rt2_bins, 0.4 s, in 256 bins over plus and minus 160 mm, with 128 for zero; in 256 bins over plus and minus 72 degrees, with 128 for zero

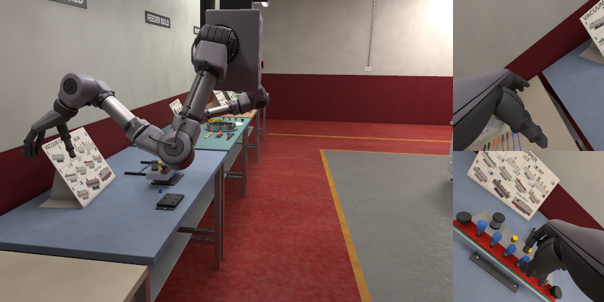R 352 -432 155, 0 -1 -100, 100 5 0, 10, tips 14 28 124, 22 63 125, 5 45 63, -12 42 56, -28 40 51. L 498 375 335, 0 0 -100, -100 0 0, 96, tips 15 12 123, 26 -105 124, 5 -106 125, -16 -106 122, -40 -102 103. Base. Camera -138 1378 615, 12 -96 -24, -99 -12 1

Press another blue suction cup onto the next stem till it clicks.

0 121 199 142 112 123 153 215 129 128 128 128 130 128 128 128 135 128 127 134 128 127 133 128 128 128 128 128 128 0 128 128 128 128 128 128 128 128 128 128 128 128 128 128 128 128 128 128
